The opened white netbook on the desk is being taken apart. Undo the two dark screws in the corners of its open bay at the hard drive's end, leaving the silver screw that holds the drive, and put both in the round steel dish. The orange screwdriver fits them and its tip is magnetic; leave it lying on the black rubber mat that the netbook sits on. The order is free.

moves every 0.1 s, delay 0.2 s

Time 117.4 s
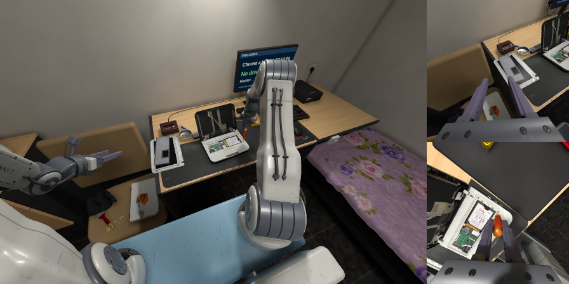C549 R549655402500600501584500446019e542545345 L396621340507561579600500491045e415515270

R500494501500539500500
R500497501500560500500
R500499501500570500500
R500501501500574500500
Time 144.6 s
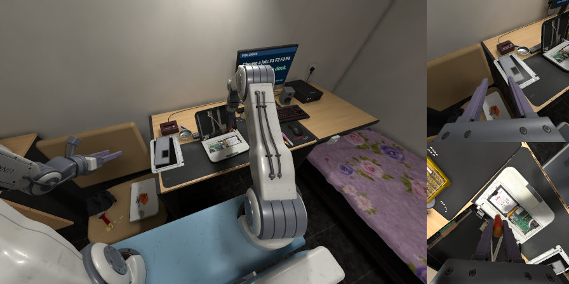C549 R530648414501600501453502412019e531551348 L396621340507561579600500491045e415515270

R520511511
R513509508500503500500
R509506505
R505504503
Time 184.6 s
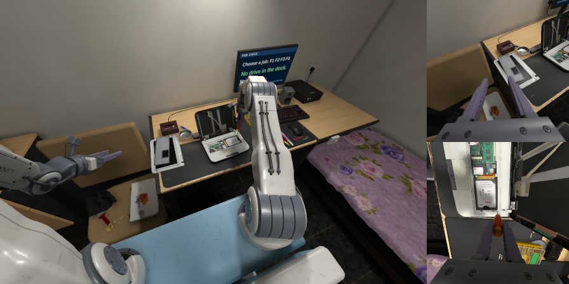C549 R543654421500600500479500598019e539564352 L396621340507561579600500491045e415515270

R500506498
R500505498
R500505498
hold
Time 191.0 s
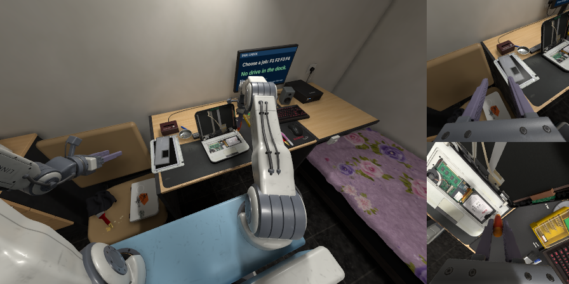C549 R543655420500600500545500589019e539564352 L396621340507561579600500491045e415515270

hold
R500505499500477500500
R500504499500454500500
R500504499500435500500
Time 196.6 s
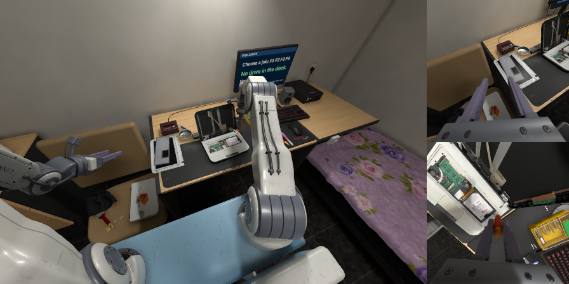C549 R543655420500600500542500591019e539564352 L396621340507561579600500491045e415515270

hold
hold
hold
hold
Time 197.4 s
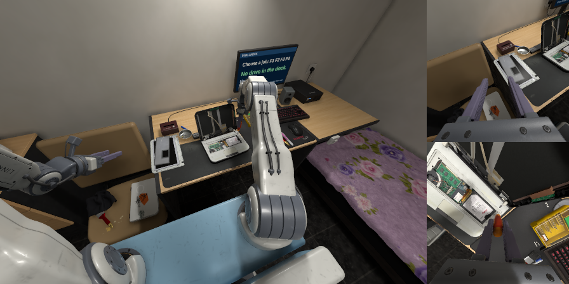C549 R543655420500600501538500593019e539563352 L396621340507561579600500491045e415515270

R499504499499424500500
R499504499499423500500
R499504499499422500500
R499504499499422500500
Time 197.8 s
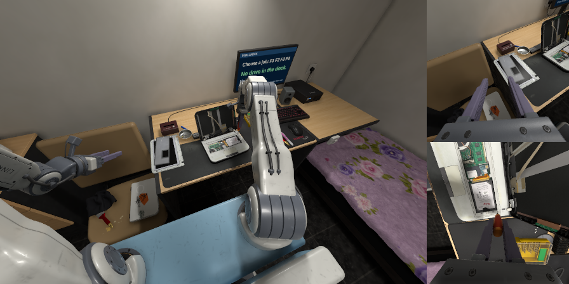C549 R543655420500600501474499597019e539563352 L396621340507561579600500491045e415515270

R499504498499422500500
R499504498499422500500
R499504498499422500500
R499504498499422500500
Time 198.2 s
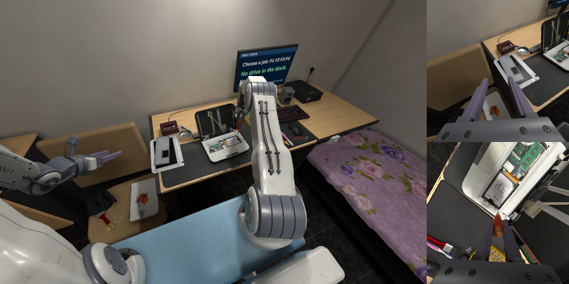C549 R543655421500600501408500538019e538563352 L396621340507561579600500491045e415515270

R499504498499422500500
R499504498499422500500
R500504498499423500500
R500504498499423500500
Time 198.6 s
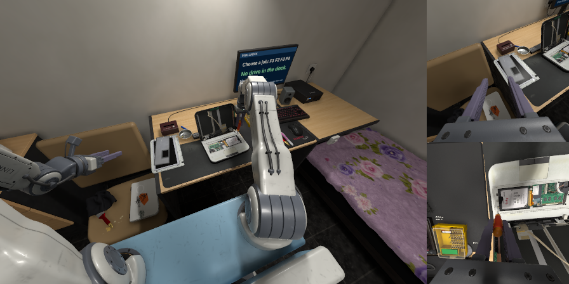C549 R542655421500600501409500459019e538563352 L396621340507561579600500491045e415515270

R500504498499423500500
R500504498499422500500
R500504498500422499500
R500504498500422499500
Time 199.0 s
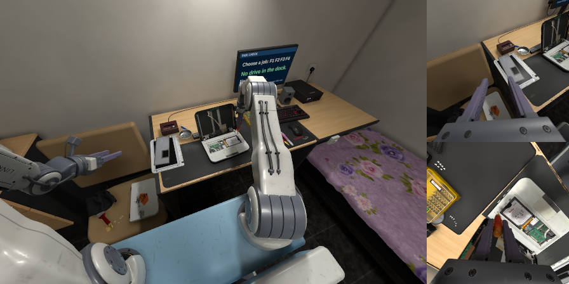C549 R542655421500600501457500410019e538563352 L396621340507561579600500491045e415515270

R500504498500422499500
R500504498499422500500
R501504498499422500500
R501504499499426500500
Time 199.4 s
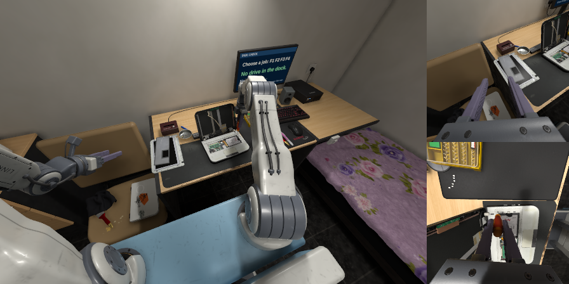C549 R542655420500600501537501407019e538563352 L396621340507561579600500491045e415515270

R501499500500445500500
R501495501500471500500
R501494501500508500500
R500494501500539500500
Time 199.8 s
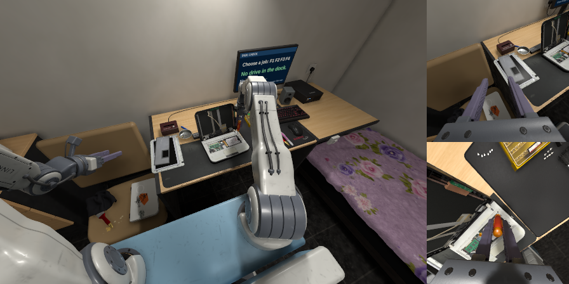C549 R542655420500600500591500459019e538563352 L396621340507561579600500491045e415515270

R500497501500561500500
R499499501500571500500
R500501501500574500500
R500501500500575500500
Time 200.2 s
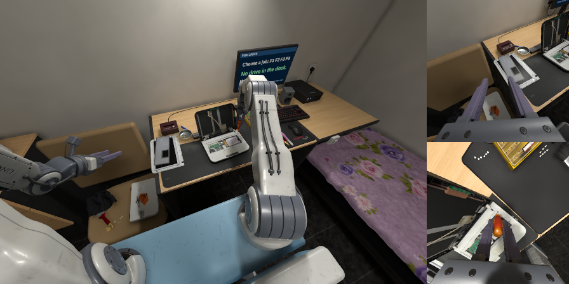C549 R542653420500600500579500439019e538563352 L396621340507561579600500491045e415515270

R500501500500576500500
R500501500500576500500
R500501500500576500500
R500501500499576500500
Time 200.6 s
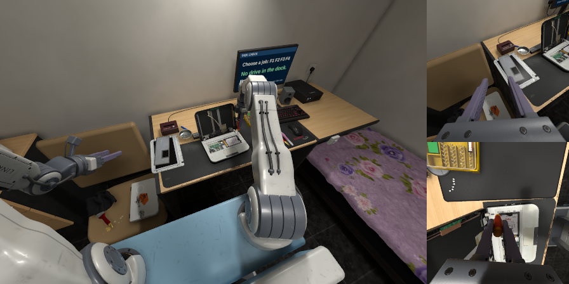C549 R542654421500600500512500401019e538563352 L396621340507561579600500491045e415515270

R500500500499576500500
R501500500500576500500
R501500501500577500500
R501499500500577500500
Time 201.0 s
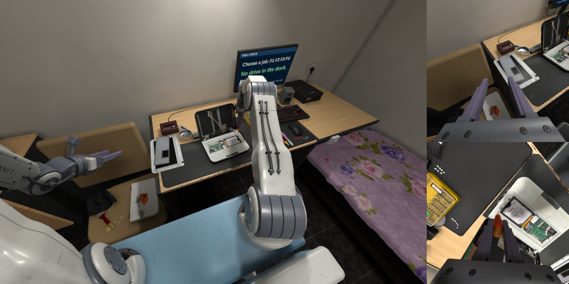C549 R542654421500600500436500423019e538564352 L396621340507561579600500491045e415515270

R501499500500577500500
R500500500500576500500
R500500500500576500500
R500500500500576500500
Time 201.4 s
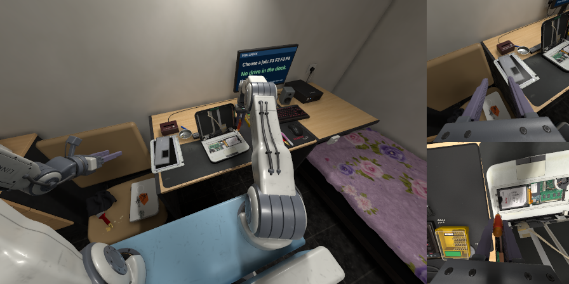C549 R543654421500600500400500504019e539564352 L396621340507561579600500491045e415515270

R500500499500576500500
R501500499500576500500
R500500499500576500500
R500500499500576500500
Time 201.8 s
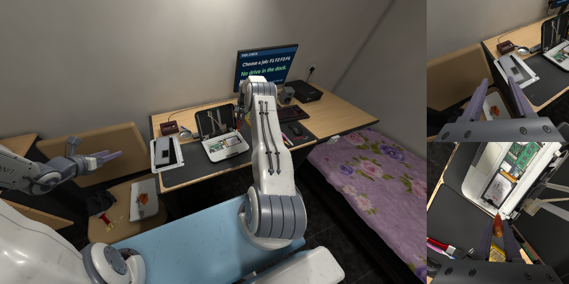C549 R543654421500600500427500569019e539564352 L396621340507561579600500491045e415515270

R500501499500576500500
R500501499500573500500
R500504499500554500500
R500506498500532500500
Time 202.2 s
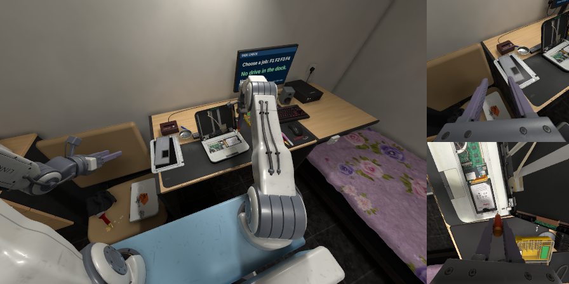C549 R543654420500600500510500600019e539563352 L396621340507561579600500491045e415515270

R500506498
hold
R500505499
hold
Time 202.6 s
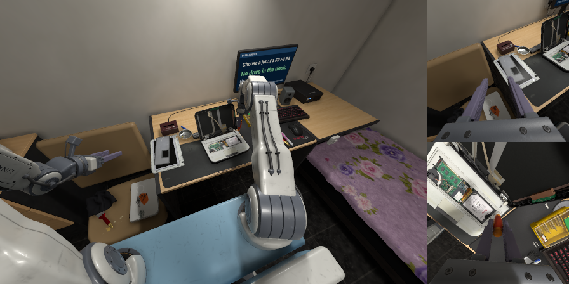C549 R543655420500600501545500589019e539563352 L396621340507561579600500491045e415515270

hold
R500505499499477500500
R499504499499454500500
R499504499499435500500
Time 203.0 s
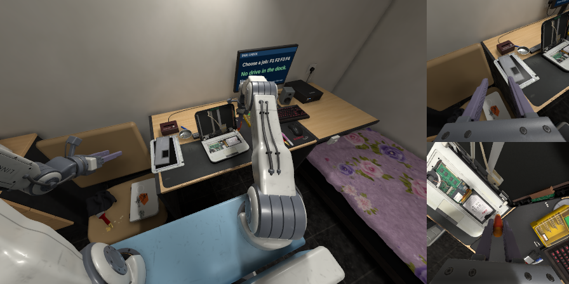C549 R543655420500600501546500589019e539563352 L396621340507561579600500491045e415515270

R499504499500427500500
R499504499499424500500
R499504499499423500500
R499504499499422500500
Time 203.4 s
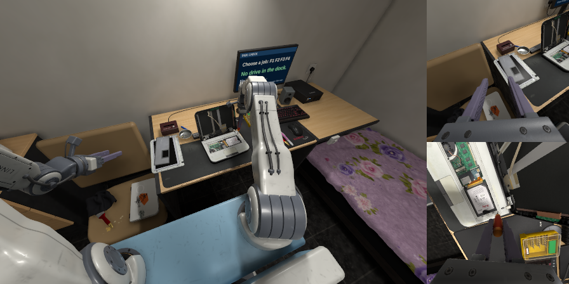C549 R543655420500600501484499599019e539563352 L396621340507561579600500491045e415515270

R500504499499422500500
R500504498499422500500
R500504498499422500500
R499504498499422500500
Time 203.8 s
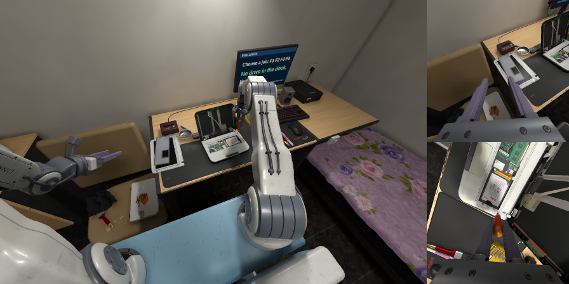C549 R543655421500600501417500556019e538563352 L396621340507561579600500491045e415515270

R499504498499423500500
R499504498499423500500
R499504498499423500500
R500504498499422500500
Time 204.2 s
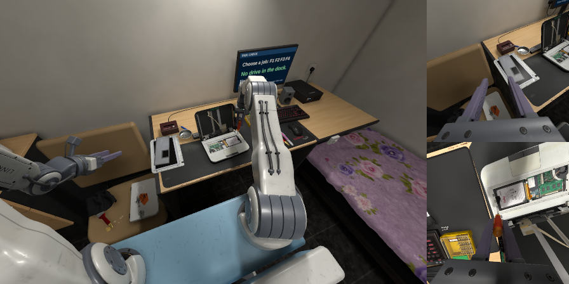C549 R542655421500600501401500488019e538563352 L396621340507561579600500491045e415515270

R500504498499422499500
R500504498499422499500
R500504498499422499500
R500504498499422500500
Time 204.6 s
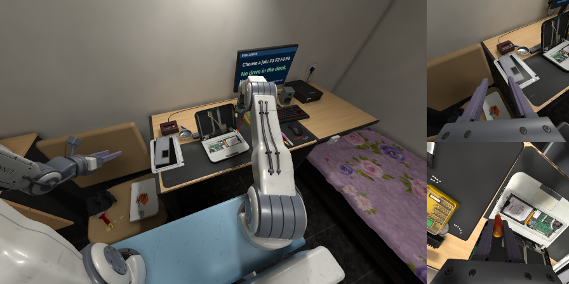C549 R542655421500600501440500420019e538563352 L396621340507561579600500491045e415515270

R500504498499422500500
R501504498500423500500
R501504498500423500500
R501504498500423500500
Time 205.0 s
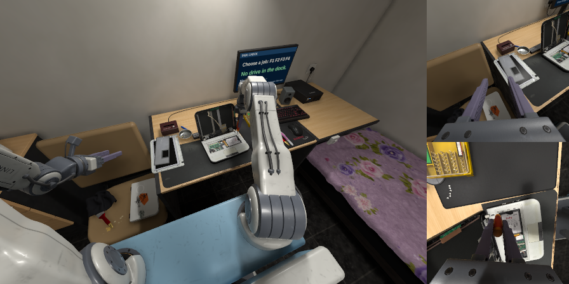C549 R542655420500600500518500402019e538563352 L396621340507561579600500491045e415515270

R501503499500426500500
R501499500500445500500
R501495501499470500500
R500494501500507500500
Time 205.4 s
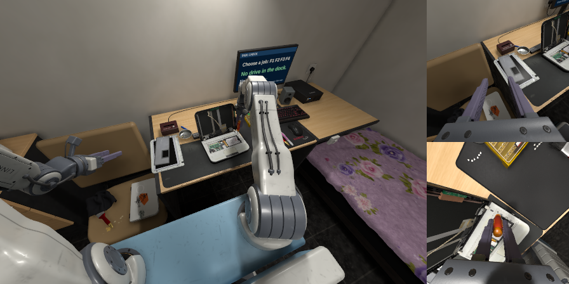C549 R542655420500600501583500444019e538563352 L396621340507561579600500491045e415515270

R500494501500539500500
R500497501500561500500
R500499501500571500500
R500501501500574500500
